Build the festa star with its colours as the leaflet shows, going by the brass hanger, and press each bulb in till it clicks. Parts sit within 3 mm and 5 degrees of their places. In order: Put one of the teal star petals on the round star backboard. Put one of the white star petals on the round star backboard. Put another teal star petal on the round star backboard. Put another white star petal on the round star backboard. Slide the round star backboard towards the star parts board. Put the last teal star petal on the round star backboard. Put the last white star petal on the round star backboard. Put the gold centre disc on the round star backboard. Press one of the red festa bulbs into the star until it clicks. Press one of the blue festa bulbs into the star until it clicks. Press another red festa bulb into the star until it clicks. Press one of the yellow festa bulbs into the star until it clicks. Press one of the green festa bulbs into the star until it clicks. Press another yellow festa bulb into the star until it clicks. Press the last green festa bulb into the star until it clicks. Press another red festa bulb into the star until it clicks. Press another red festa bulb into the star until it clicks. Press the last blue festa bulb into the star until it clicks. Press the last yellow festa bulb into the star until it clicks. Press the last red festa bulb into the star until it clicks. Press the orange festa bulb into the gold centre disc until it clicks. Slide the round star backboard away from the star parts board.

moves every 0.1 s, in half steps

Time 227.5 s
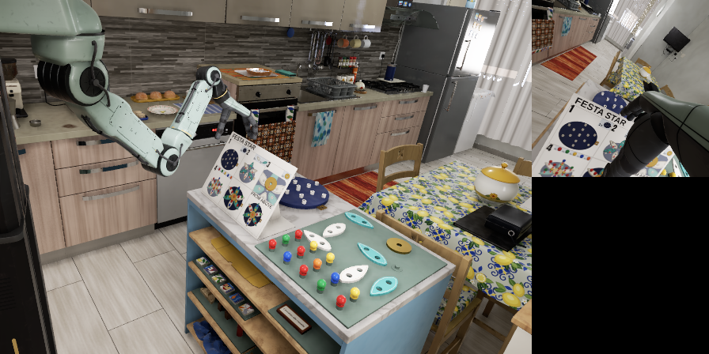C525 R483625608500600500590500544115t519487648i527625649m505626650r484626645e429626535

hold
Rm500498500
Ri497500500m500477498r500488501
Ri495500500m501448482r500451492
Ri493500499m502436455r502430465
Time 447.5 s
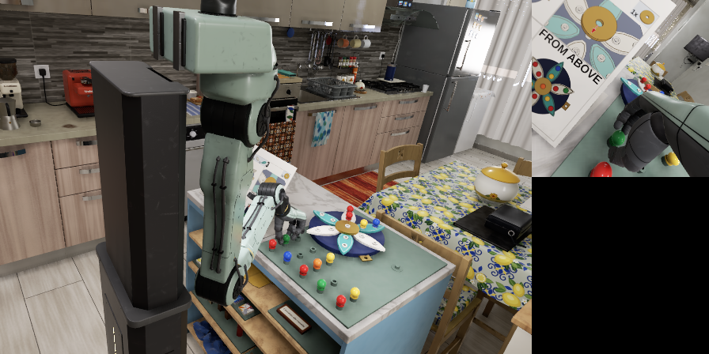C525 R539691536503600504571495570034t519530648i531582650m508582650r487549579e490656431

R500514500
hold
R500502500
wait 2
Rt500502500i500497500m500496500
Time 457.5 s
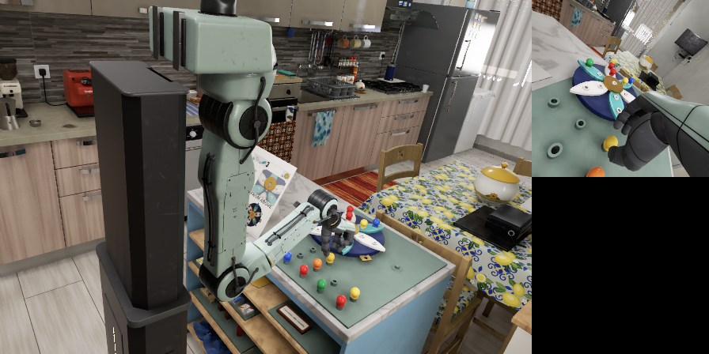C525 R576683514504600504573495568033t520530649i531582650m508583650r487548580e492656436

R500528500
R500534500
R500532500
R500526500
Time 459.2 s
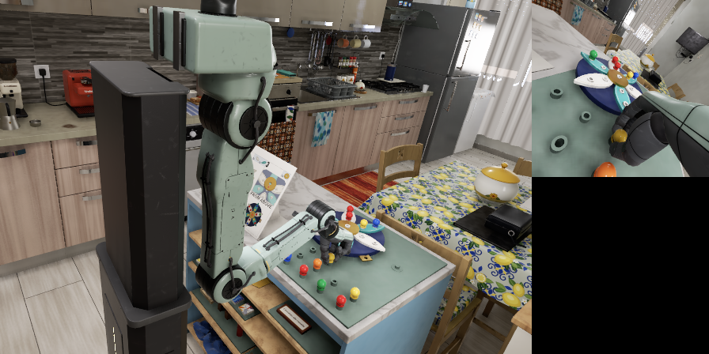C525 R576692514504600504573495568016t519537649i531572651m508572650r487548580e490656435

Rt500501500i500498500m500499500
Rt501508498i499496499m500498499r500500499
Rt501514496i499493498m500496498r500500496
Rt501514496
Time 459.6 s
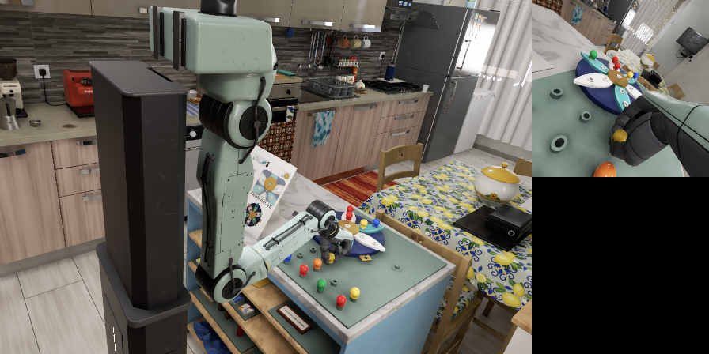C525 R576692514504600504573495568014t520539648i531571650m508572650r487548577e490656435

R500496500t501514496i499492497m500494497r500500496
R500488500r500500497
R500478500r500500497
R500470500t501514496r500501497
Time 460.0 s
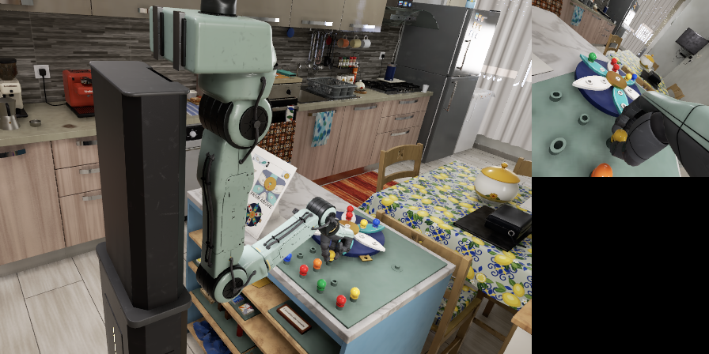C525 R576689514504600504573495568013t520539648i531570650m508571649r487549573e491656435

R500460500m499494498r500501497
R500452500r500501497
R503448514499498502500r500501497
R509448540499494502500
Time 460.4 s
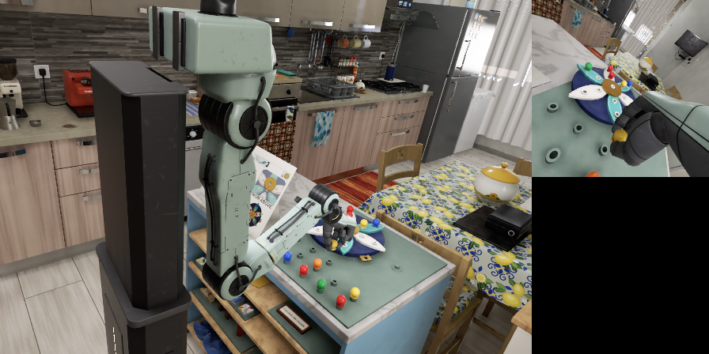C525 R577678516504600504573495569013t519539648i531570650m507571650r487550569e494656438

R515460568500490500500t502515496i498492498m500494497r500501498
R517478586500488500500
R518490596500486500500
R518496599500486500500t502517495i498491497m500493497r500501500
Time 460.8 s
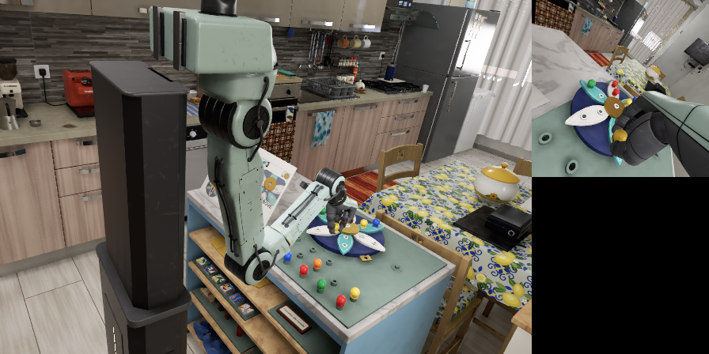C525 R581673535503600503566495575012t520539649i531571650m508571650r487551568e506654450

R519500597502486501500t502518494i498490496
R519500597502486501500
R519500597503486499500m500492497
R518500596503488499500
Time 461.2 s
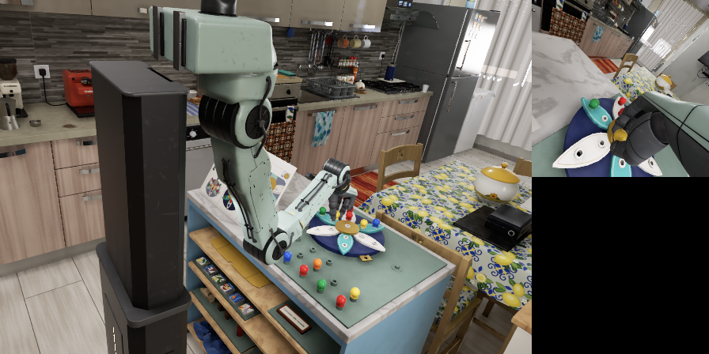C525 R585674557502600503557496582012t520540648i531571650m508571650r487552568e517648465

R515506589501488498500
R515514578501490498500
R513524557503492499500
R508534532
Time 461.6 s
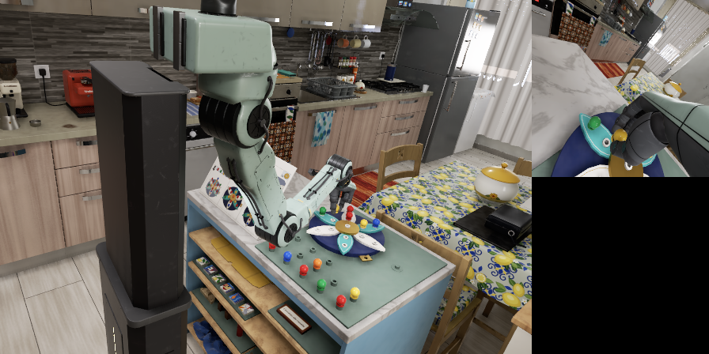C525 R588678573502600503551497586012t520540648i531571650m508571650r487552568e523642476

R504536512
R501528503
R498516499
R499508497
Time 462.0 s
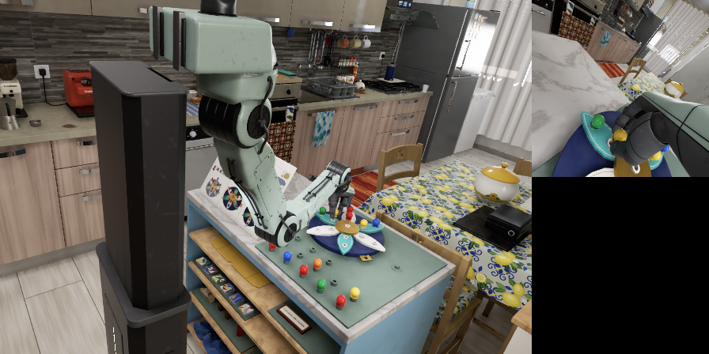C525 R588683574502600504551496586012t520540648i531571650m508571650r487552568e523642476

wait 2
R500498500
hold
R500500500
R500504500500498500500
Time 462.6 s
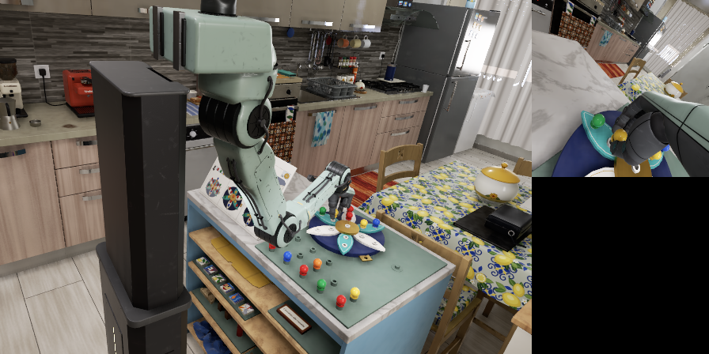C525 R588683574502600504551495586012t520540648i531571650m508571650r487552568e523642476

R498506499
R500506500
R499506502
R499506502
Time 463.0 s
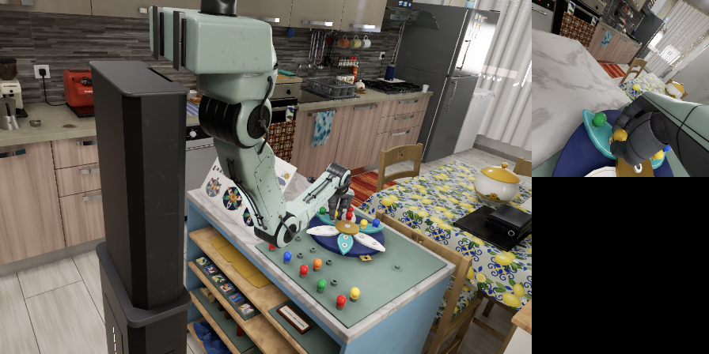C525 R588684574502600504551495586012t520540648i531571650m508571650r487552568e523642476

R500506500
R500504500
hold
hold
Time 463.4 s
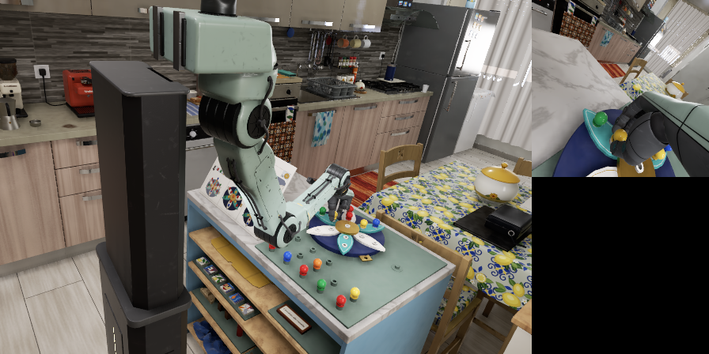C525 R588685574502600504551495586012t520540648i531571650m508571650r487552568e523642476

R500508500
R500516500
R499522497
R499526497
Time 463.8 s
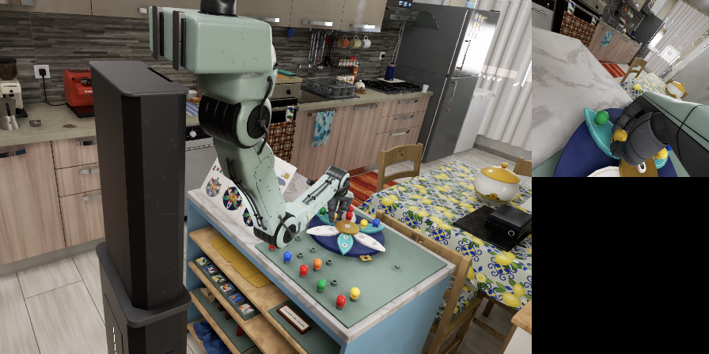C525 R588687574503600505551495586012t520540648i531570650m508570649r487552568e523642476

R499532497
R498536499
hold
R498534499
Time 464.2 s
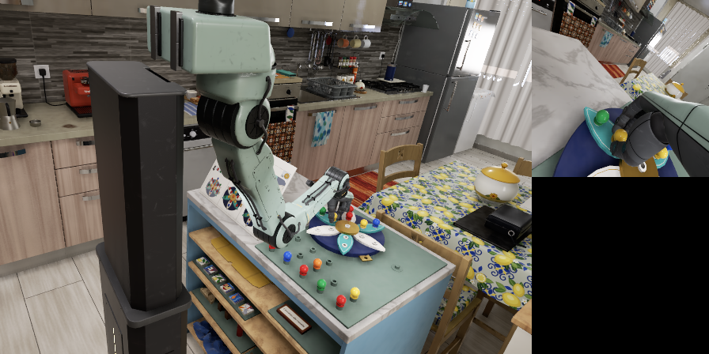C525 R588687574503600505551494586012t520540648i531570650m508570649r487552568e523642476

R498522499
R498510499
R498502499
R498494499
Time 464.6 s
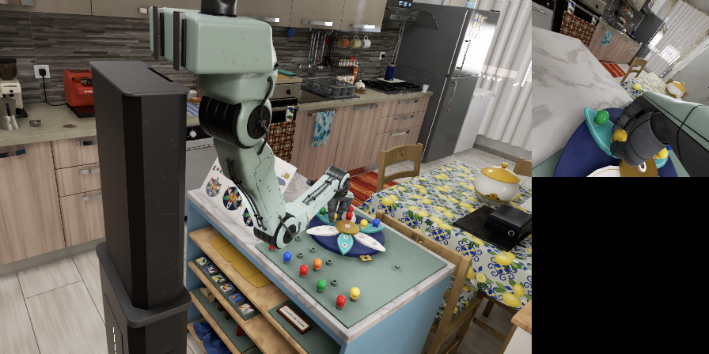C525 R588687574502600504551495586012t520540648i531570650m508570650r487552568e523643475

hold
R500494500
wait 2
R498496499t501509498i499495499m500496499
R498498499t500501500i500501500m500500501
R500496500t500499500m500501500
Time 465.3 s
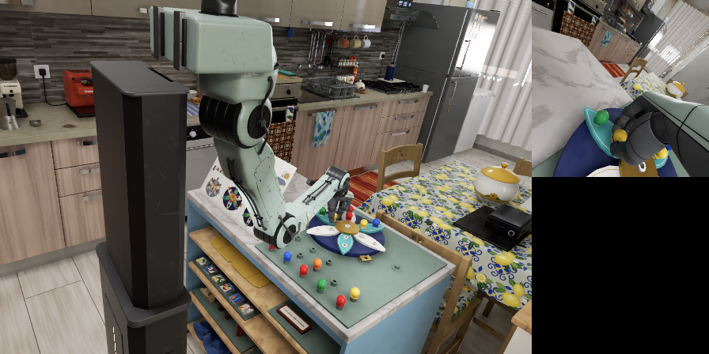C525 R588687574502600504551495586014t520539649i531571650m508571650r487552568e523642475

R500492500
R500484500t500500499i500500499m500501499
R498472499t500500499i500501499
R499458497t500497500i499504500m500504499r500500501
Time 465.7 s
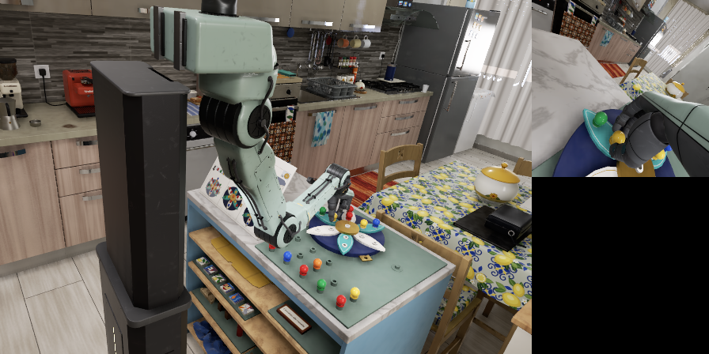C525 R588684574502600504551495586021t519535649i532575650m508575651r487552568e523642476

R497452491t501493499i499508499m500508498r500498505
R491470463500494500500t500493500i500508500r500497508
R486488435500488500500t500497500m500505500r500497508
R482498416499486502500m500501501r500499506
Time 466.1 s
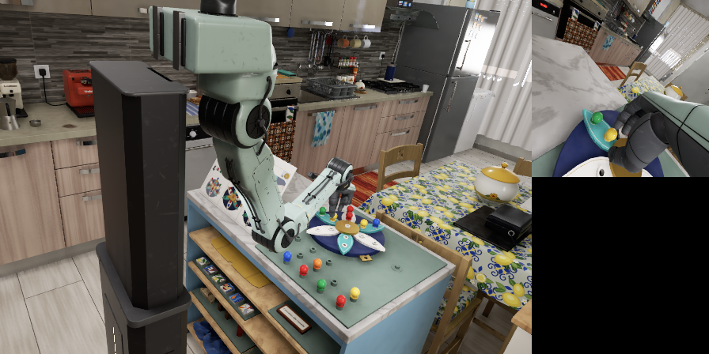C525 R586676566503600505547494588034t520529648i531582650m508583649r487549575e521645471

R477500405499486502500r500500504
R476502402499484502500
R476504402497482501500
R478504403497484501500
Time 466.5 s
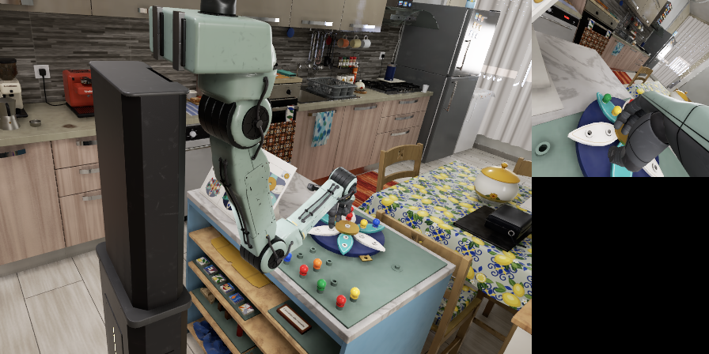C525 R581676545503600505536494593034t520530648i531582650m508583650r487549579e514651457

R476504402499484502500
R476502402499484502500
R476502402496484502500
R476504402496484502500
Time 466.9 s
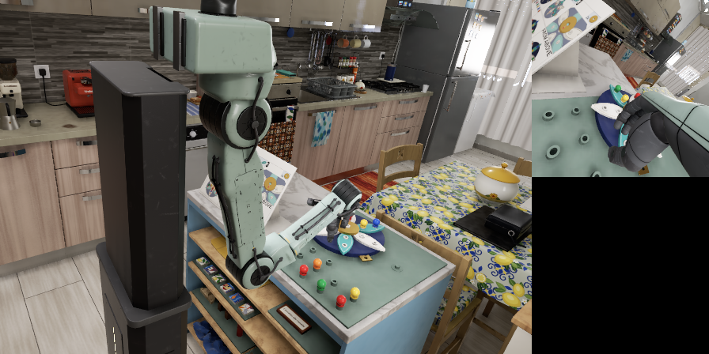C525 R575676524502600506524494597033t520530648i531582650m508583650r487549579e506654446

R478504403499484502500
R478504403499482502500
R476504402496482502500
R476504402496484502500
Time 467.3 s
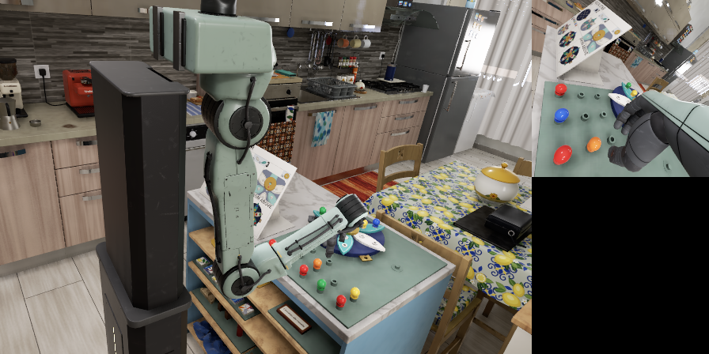C525 R570676502501600506512494599033t520530648i531582650m508583650r487549579e498655438

R477504408499486502500
R479508416499486502500
R483514428496488502500
R490522447496490502500
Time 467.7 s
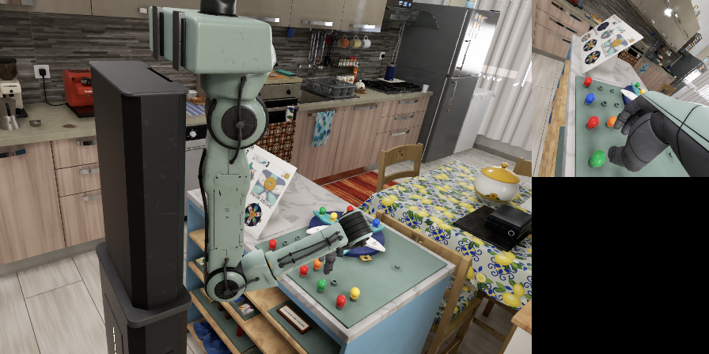C525 R566678484501600506502494600033t520530648i531582650m508583650r487549579e492656436

R492528466
R495526482497496501500
R497520493497498501500
hold
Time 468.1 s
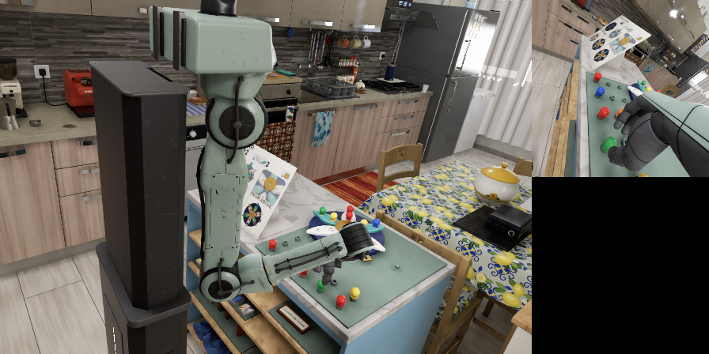C525 R564683479500600505498495600033t520530648i531582650m508583650r487549579e490656436

R500504500
hold
R500500500
R500502500
